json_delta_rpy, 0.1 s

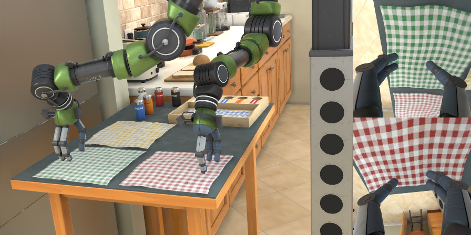R 191 283 35, 0 0 -100, -4 -100 0, 59, tips 0 -38 146, 12 37 147, -12 37 147. L 588 329 62, 0 1 -100, -4 -100 -1, 59, tips 0 38 146, 12 -37 146, -12 -37 146. Base. Camera -188 1393 525, 37 -88 -29, -93 -36 -9

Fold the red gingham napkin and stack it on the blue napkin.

{"right": {"position": {"x": 0.4, "y": -0.6, "z": -3.5}, "grip": 0.47}, "left": {"grip": 0.47}}
